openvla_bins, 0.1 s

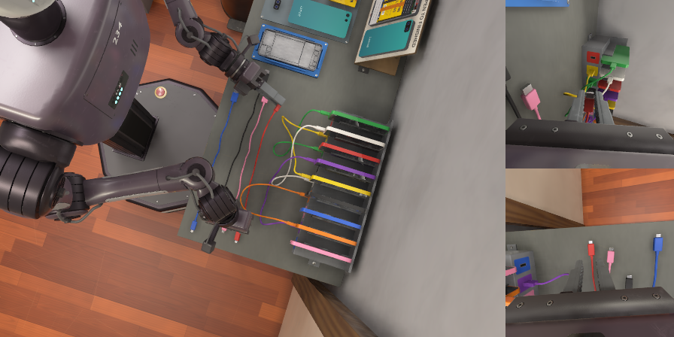R -43 151 1265, 16 36 92, -94 -22 26, 21. L 67 -176 1285, 78 59 22, 26 2 -97, 16. Base. Camera 1334, 0 -10 -99

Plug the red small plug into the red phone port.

128 128 128 128 128 128 48 126 129 126 125 138 130 0 128 128 128
